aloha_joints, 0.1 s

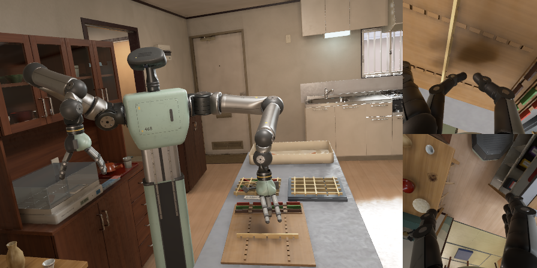R joints -23 134 30 120 -67 33 57, 445 -327 357, 0 0 -100, 0 100 0, 126, tips 0 -75 145, 23 74 147, 0 74 147, -23 74 147. L joints 82 59 -101 98 -67 -9 116, 524 352 76, 11 -3 -99, -97 20 -11, 11, tips 0 15 144, 23 -103 129, 0 -13 146, -23 -102 129. Torso joints 831. Base. Camera 1659 -128 687, -96 20 -20, 23 97 -11
[1.432, 1.035, -1.766, 1.716, -1.165, -0.164, 2.020, 0.08, 0.000, 0.015, 0.144, 0.023, -0.103, 0.129, 0.000, -0.013, 0.146, -0.023, -0.102, 0.129, -0.398, 2.335, 0.528, 2.095, -1.178, 0.584, 1.000, 1.00, 0.000, -0.075, 0.145, 0.023, 0.074, 0.147, 0.000, 0.074, 0.147, -0.023, 0.074, 0.147, 0.831, 0.000, 0.000, 0.000]

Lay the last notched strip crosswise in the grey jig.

[1.448, 0.911, -1.776, 1.635, -1.165, -0.134, 1.930, 0.09, 0.000, 0.015, 0.144, 0.023, -0.103, 0.129, 0.000, -0.013, 0.146, -0.023, -0.102, 0.129, -0.397, 2.333, 0.528, 2.097, -1.178, 0.584, 1.000, 1.00, 0.000, -0.075, 0.145, 0.023, 0.074, 0.147, 0.000, 0.074, 0.147, -0.023, 0.074, 0.147, 0.831, 0.000, 0.000, 0.000]
